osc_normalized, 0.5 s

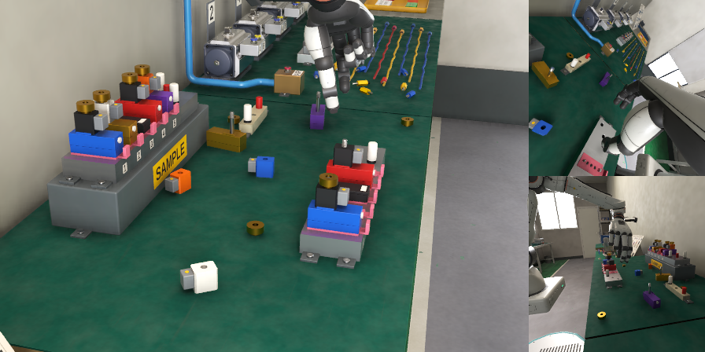R 548 -19 143, -19 -2 -98, 9 -100 0, 88, tips 21 14 176, 34 124 178, 9 123 178, -14 57 94, -30 56 85. Base. Camera 350 1157 517, 24 -88 -41, -96 -27 2

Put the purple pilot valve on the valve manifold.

[0.234, -0.715, -0.068, 0.029, -0.160, 0.062, -0.26, -0.004, -0.071, 0.006, 0.000, -0.017, -0.001, 0.000, -0.012, 0.003, -0.001, -0.001, 0.011, 0.001, 0.000, 0.007, 0.000, 0.000, 0.000]
